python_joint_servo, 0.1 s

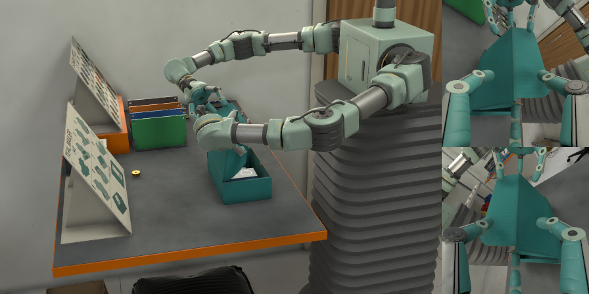R joints 83 34 -92 62 -58 102 -144, 526 -98 211, -40 82 -42, 42 -25 -87, 84, tips 0 -50 146, 42 25 146, -45 26 146. L joints 78 31 -82 63 -66 102 -138, 526 71 211, -40 -81 -42, -42 -25 88, 84, tips 0 50 147, 42 -24 147, -44 -25 146. Torso joints 422. Base. Camera 901 1633 887, -20 -89 -40, -97 23 -3
right.servo_j([1.448, 0.590, -1.613, 1.080, -1.017, 1.772, -2.507])
right.gripper.move(0.084)
right.move_thumb(0.000, -0.050, 0.146)
right.move_index(0.042, 0.025, 0.146)
right.move_middle(-0.045, 0.026, 0.146)
left.servo_j([1.368, 0.545, -1.439, 1.093, -1.148, 1.772, -2.408])
left.gripper.move(0.084)
left.move_thumb(0.000, 0.050, 0.147)
left.move_index(0.042, -0.024, 0.147)
left.move_middle(-0.044, -0.025, 0.146)
torso.move(0.422)
base.move(0.000, 0.000, 0.000)

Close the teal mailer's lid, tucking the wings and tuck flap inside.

right.servo_j([1.457, 0.583, -1.657, 1.145, -1.074, 1.836, -2.739])
right.gripper.move(0.068)
right.move_thumb(0.000, -0.043, 0.146)
right.move_index(0.035, 0.020, 0.146)
right.move_middle(-0.036, 0.021, 0.146)
left.servo_j([1.374, 0.529, -1.476, 1.141, -1.218, 1.864, -2.652])
left.gripper.move(0.068)
left.move_thumb(0.000, 0.043, 0.146)
left.move_index(0.034, -0.020, 0.146)
left.move_middle(-0.036, -0.020, 0.145)
torso.move(0.423)
